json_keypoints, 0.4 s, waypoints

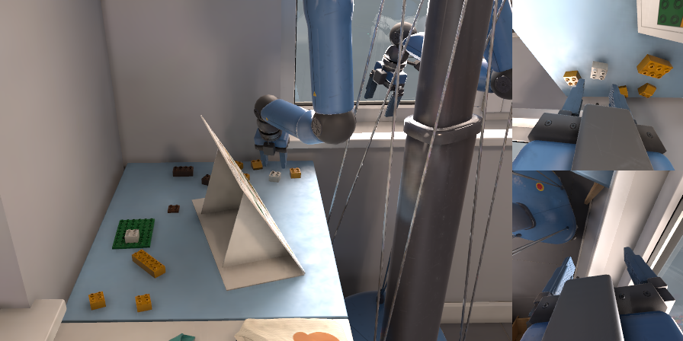R 261 -173 964, 24 6 -97, 97 -7 23, 94. L 368 137 804, 25 -27 -93, 73 68 0, 48. Base. Camera -887 974 1570, 75 -46 -47, -53 -85 -1
{"right": {"points": [232.4, -179.8, 1079.9, 205.8, -169.0, 950.2, 316.3, -177.2, 976.9]}, "left": {"points": [338.0, 169.6, 915.0, 393.2, 159.8, 803.7, 343.6, 113.9, 803.6]}, "base": [0.0, 0.0, 0.000]}

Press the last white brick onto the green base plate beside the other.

{"right": {"points": [232.3, -179.7, 1079.9, 205.7, -169.0, 950.2, 316.2, -177.2, 976.9]}, "left": {"points": [338.1, 169.8, 898.9, 393.4, 159.9, 787.6, 343.7, 114.0, 787.5]}, "base": [-0.1, 0.0, 0.000]}
